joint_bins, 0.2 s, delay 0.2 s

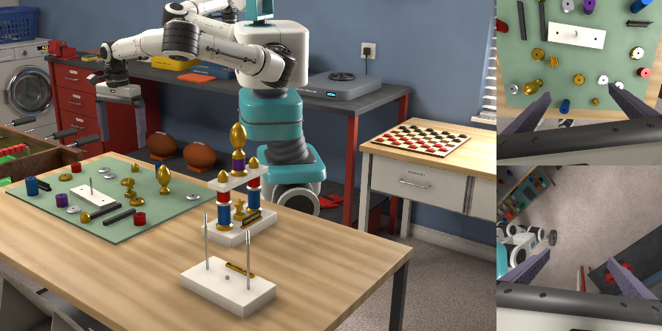R joints 105 6 68 127 65 97 43, 138 -507 1093, 0 0 -100, 0 -100 0, 128. L joints 114 33 -116 92 -70 78 -71, 493 172 1007, 0 0 -100, 84 -55 0, 128. Torso joints 396. Base. Camera 248 1740 1506, -7 -93 -35, -100 8 -1

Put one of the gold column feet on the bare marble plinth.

128 128 128 128 128 128 128 255 119 127 125 129 121 119 130 175 128 128 128 128
